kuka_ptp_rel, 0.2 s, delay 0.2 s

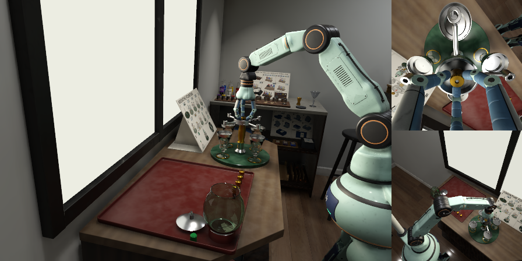R joints 34 33 80 3 63 -140, 478 -314 209, 0 0 -100, -26 97 0, 27, tips 0 -22 147, 19 11 147, -19 10 147. Torso joints 315. Base. Camera 352 1048 562, 25 -92 -31, -96 -27 4

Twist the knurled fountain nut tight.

PTP_REL {A1 0.06, A2 0.04, A3 -0.10, A4 0.00, A5 0.06, A6 -2.48}
GRIP(8.2)
SET_thumb({thumb_x 0.0, thumb_y 0.2, thumb_z -1.6})
SET_index({index_x -1.8, index_y -1.6, index_z -2.5})
SET_middle({middle_x 1.7, middle_y -0.6, middle_z -2.3})
